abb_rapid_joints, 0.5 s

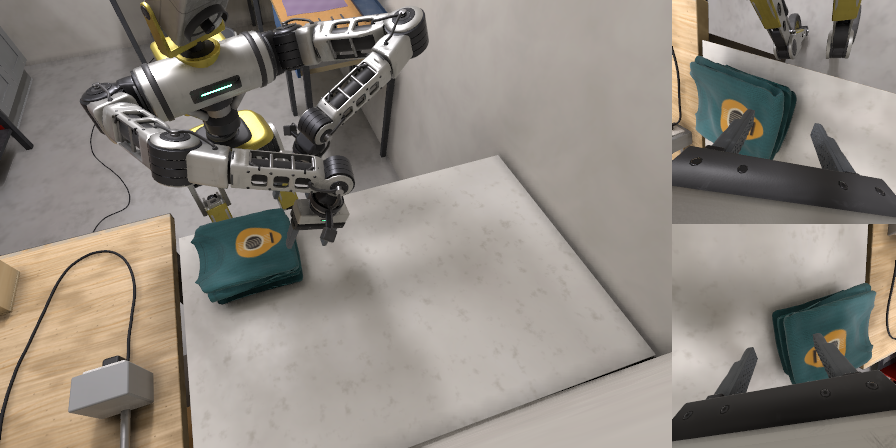R joints 101 -12 -112 56 107 -98 -103, 458 28 150, -8 -37 -93, -20 -90 38, 76. L joints 112 41 -117 128 106 -51 64, 313 63 150, -9 -36 -93, 20 91 -37, 76. Torso joints 383. Base. Camera 873 -118 856, -49 27 -83, 51 86 -3
T_ROB_R: MoveAbsJ [100.6,-12.3,-111.5,56.2,107.2,-98.1,-103.3], vmax, fine, tool0;
T_ROB_R: g_MoveTo 75.9;
T_ROB_L: MoveAbsJ [111.8,41.4,-116.5,127.9,106.2,-51.0,64.0], vmax, fine, tool0;
T_ROB_L: g_MoveTo 76.3;
Set_torso [382.6];
Set_base [0.0,0.0,0.0];

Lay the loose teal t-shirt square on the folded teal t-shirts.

T_ROB_R: MoveAbsJ [106.3,-6.5,-107.7,63.0,109.7,-99.5,-101.6], vmax, fine, tool0;
T_ROB_R: g_MoveTo 92.8;
T_ROB_L: MoveAbsJ [118.1,38.3,-111.7,127.0,113.8,-56.6,65.7], vmax, fine, tool0;
T_ROB_L: g_MoveTo 93.1;
Set_torso [381.2];
Set_base [0.1,0.0,0.0];
